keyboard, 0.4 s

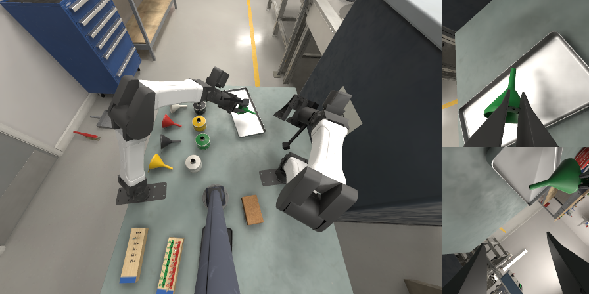R 266 505 412, -30 51 81, -87 -50 0, 75. L 110 516 472, 69 68 26, -37 64 -68, 14. Camera 626, 0 88 47, 100 0 0

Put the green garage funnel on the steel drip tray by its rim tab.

L> d3 f23 i2 e1 l1 x5
